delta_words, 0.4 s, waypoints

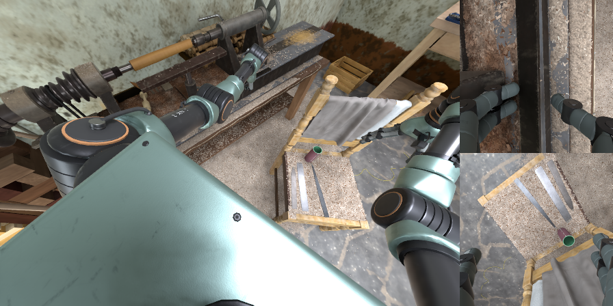R 553 468 271, 0 100 0, -80 0 60, 126, tips 0 -75 146, 12 74 147, -12 74 147. L 79 556 741, -12 87 48, 48 47 -74, 38, tips 0 26 145, 12 -28 147, -12 -30 146. Camera 1368, 0 88 48, 100 0 0

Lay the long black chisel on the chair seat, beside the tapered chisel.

R right 0 tipaway 0 L right 2 up 1 near 2 tipnear 1 close 38t500477491i500521493m500522494
